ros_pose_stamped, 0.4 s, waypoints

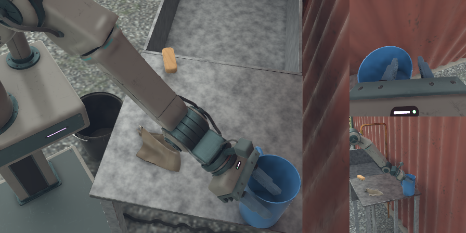R 621 410 139, 73 41 -55, 49 -87 0, 45. Camera 781 82 825, -51 33 -80, 55 84 0
pose: {position: {x: 0.6206, y: 0.4101, z: 0.1388}, orientation: {x: -0.852, y: -0.222, z: -0.460, w: 0.119}}
gripper: {position: 0.0451}

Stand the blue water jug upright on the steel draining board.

pose: {position: {x: 0.6231, y: 0.4105, z: 0.1346}, orientation: {x: -0.852, y: -0.221, z: -0.460, w: 0.120}}
